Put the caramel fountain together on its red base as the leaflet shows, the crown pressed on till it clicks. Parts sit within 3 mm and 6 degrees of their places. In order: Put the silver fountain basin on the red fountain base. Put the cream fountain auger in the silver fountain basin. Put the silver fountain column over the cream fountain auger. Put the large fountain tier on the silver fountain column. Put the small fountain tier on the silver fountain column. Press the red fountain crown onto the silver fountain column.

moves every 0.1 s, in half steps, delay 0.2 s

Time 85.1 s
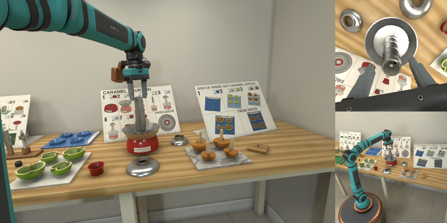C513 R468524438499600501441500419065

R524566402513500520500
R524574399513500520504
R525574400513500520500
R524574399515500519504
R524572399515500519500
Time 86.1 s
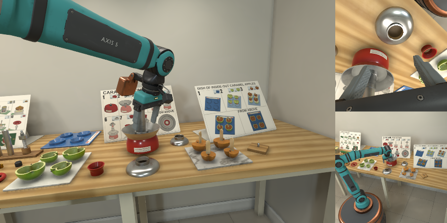C513 R479547398471593522441500419083

R504562479
R501550489
R501530494
hold
hold
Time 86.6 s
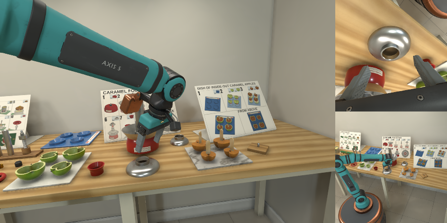C513 R481562390465590525441500419083

hold
hold
hold
R497498500
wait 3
R496500501504500505500
R491504505506500508500
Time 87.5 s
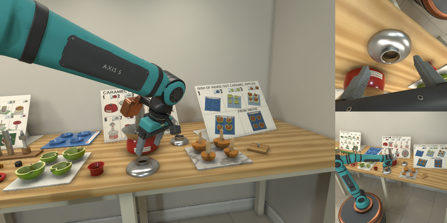C513 R481564390466591525441500419083

R486508508510500513500
R482510512514500517496
R480512516517502522500
R477512519520502525500
R477514519520500525500
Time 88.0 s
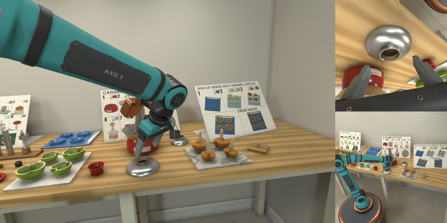C513 R479565391459587529441500419079

R477514516520500525497
R481518515517500522500
R483522511512500518497
R488530507
R494536502504500505500
